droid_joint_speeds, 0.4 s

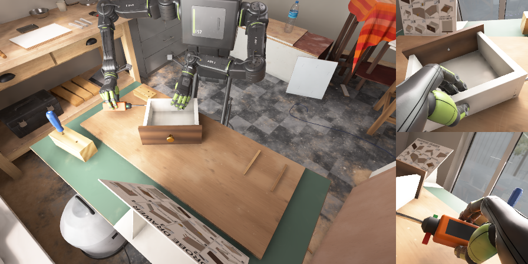R joints 73 81 -114 100 82 22 13, 487 -363 888, 48 38 -79, 83 9 54, 35, tips 5 20 124, 22 69 124, 4 71 124, -10 43 56, -22 42 51. L joints 71 10 -100 114 22 -91 131, 408 -94 903, 16 -39 -91, -96 -26 -6, 8, tips 13 -37 123, 24 -60 125, 3 -60 125, -12 -83 122, -30 -85 110. Torso joints 442. Base. Camera 1182 199 1594, -65 -14 -74, -23 97 1

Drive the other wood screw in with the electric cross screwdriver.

[0.01, 0.01, 0.00, -0.01, -0.06, -0.01, 0.07, 0.79, 0.000, 0.000, 0.000, 0.000, 0.000, 0.000, 0.000, 0.000, 0.000, 0.000, 0.000, 0.000, 0.000, 0.000, 0.000, 0.00, 0.01, 0.00, 0.02, 0.00, -0.01, 0.00, 1.00, 0.000, 0.000, 0.000, 0.000, 0.000, 0.000, 0.000, 0.000, 0.000, 0.000, 0.000, 0.000, 0.000, 0.000, 0.000, 0.000, 0.000, 0.000, 0.000]
